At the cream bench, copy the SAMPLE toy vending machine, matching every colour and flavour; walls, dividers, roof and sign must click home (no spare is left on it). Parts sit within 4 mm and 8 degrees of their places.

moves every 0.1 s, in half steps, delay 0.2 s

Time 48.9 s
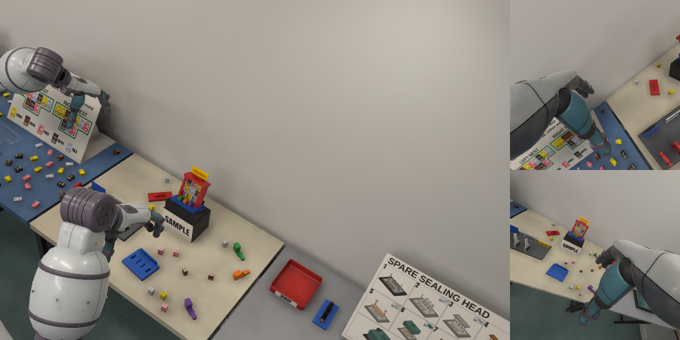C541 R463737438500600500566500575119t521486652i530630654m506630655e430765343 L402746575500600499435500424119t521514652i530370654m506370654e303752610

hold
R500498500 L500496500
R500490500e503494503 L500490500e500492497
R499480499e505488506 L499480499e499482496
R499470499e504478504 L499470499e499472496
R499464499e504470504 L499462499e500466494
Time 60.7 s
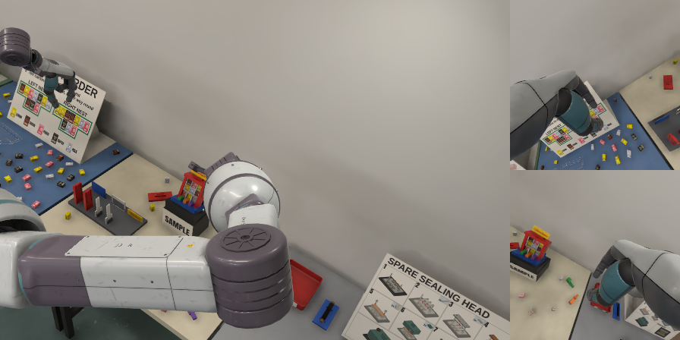C541 R532734475501600500556499583016t521532653i523584655m508554593e528633348 L383734576500600500444500417015t522467653i523417655m508446593e257692523

B504470505
B504471505
B504474505
B503476505
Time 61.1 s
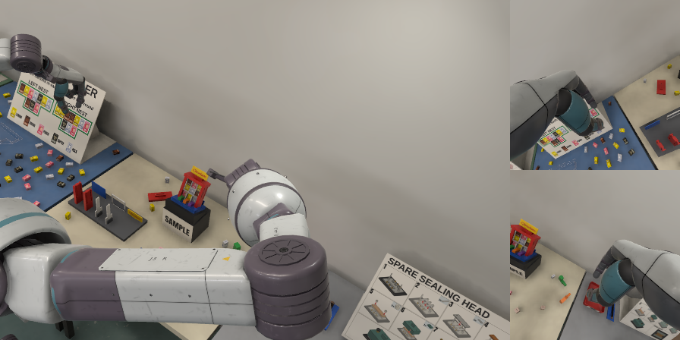C541 R543734472501600500554499584016t521532653i523584655m508554593e540633345 L392734570500600500446500416015t522467653i523417655m508446593e267692516

B503479504
B503481503
B502484503
B502486503
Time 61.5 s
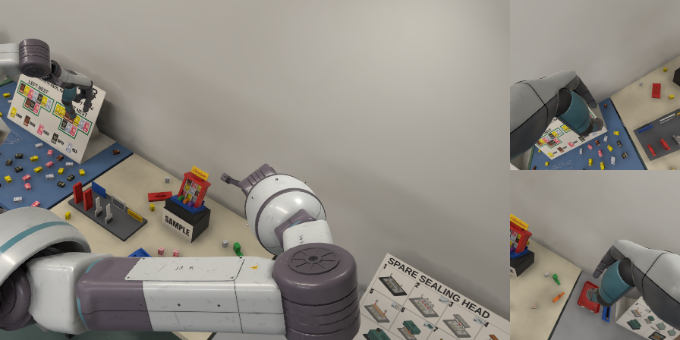C541 R550734470501600500553499585016t521532653i523584655m508554593e549633343 L398734566500600500447500415015t522467653i523417655m508446593e274692510

B502489502
B501492501
B500495501
hold
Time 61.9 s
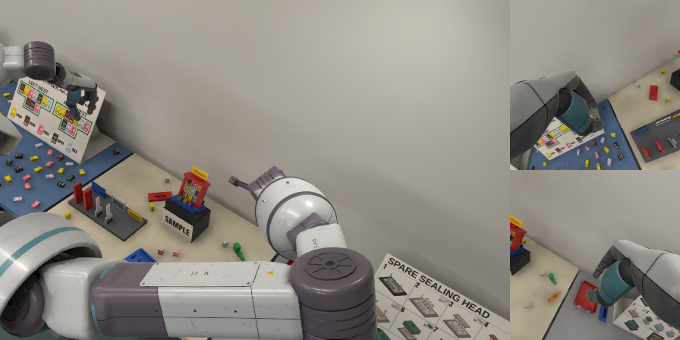C541 R555734469501600500553499585016t521532653i523584655m508554593e554633341 L402734564500600500447500415015t522467653i523417655m508446593e277692507

hold
hold
hold
hold
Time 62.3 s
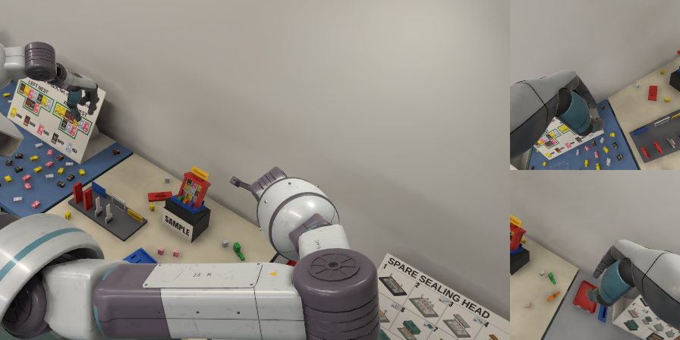C541 R554734469501600500553499585016t521532653i523584655m508554593e555633341 L401734564500600500448500415015t522467653i523417655m508446593e277692507

hold
hold
L500500500
hold
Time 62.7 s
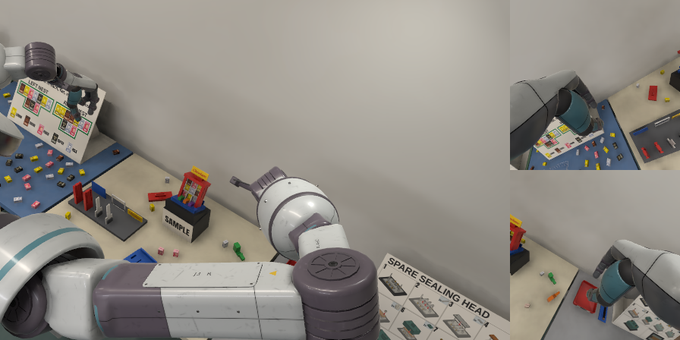C541 R555734469501600500553499585016t521532653i523584655m508554593e555633341 L401734564500600500447500415015t522467653i523417655m508446593e278692507

hold
hold
L506510491500508500500t500498500i500502500
L513522479502518499500
L522540461501532497500
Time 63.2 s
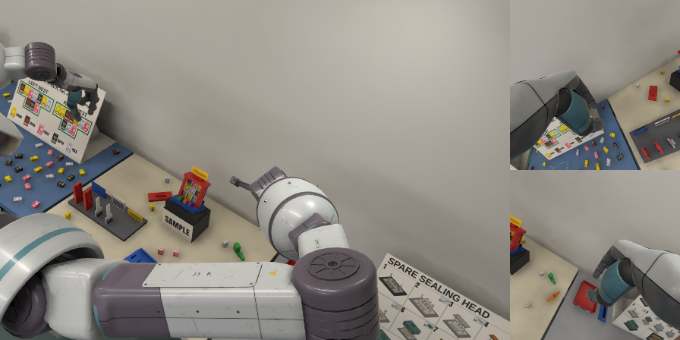C541 R555734469501600500553499585016t521532653i523584655m508554593e555633341 L402735563500600500446500416015t522467653i523417655m508446593e277692507

L531556445502546496500
L538572431501558494500
L543580425500566493500
L547584423500568493500
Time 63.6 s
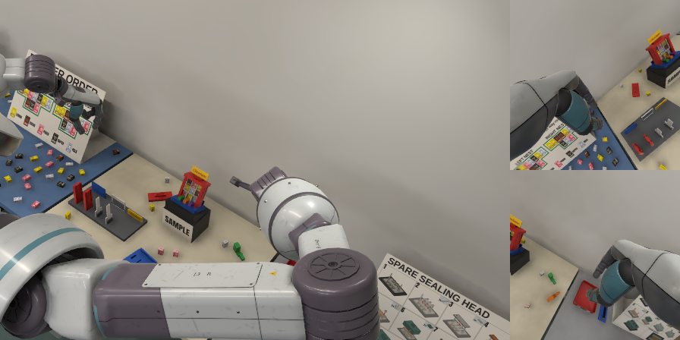C541 R554734469501600500553499585016t521532653i523584655m508554593e555633341 L408746553502600502423503437013t522465653i523419655m508446593e276694505

L545584421500570493500
L545584421499570491500
L547584423497568492500
L546582425496566493500e547550523
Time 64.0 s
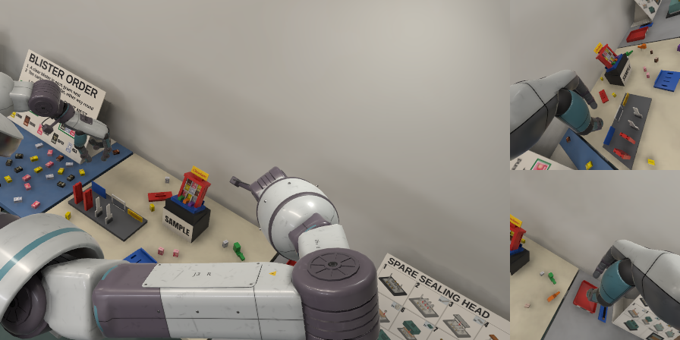C541 R555734469501600500553499585016t521532653i523584655m508554593e555633341 L418763536507600500402507482013t522465653i523419655m508446593e279701506

L542578430497562495500e553550525
L535566448497548495500
L525554462498534497500
L513534479499518498500
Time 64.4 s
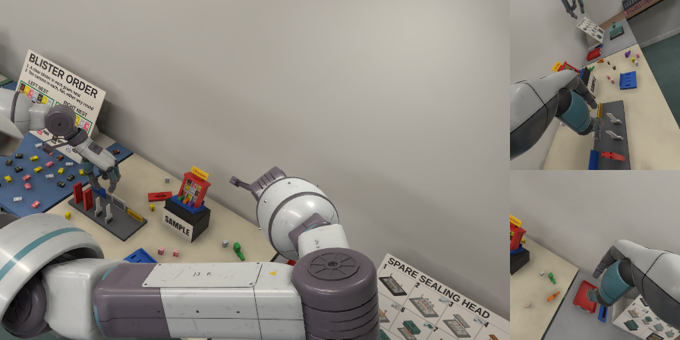C541 R555734469501600500553499585016t521532653i523584655m508554593e555633341 L427780522509599495404510524013t522465653i523419655m508446593e289711511

L503518491497508499500
hold
L500502500500500500500
hold
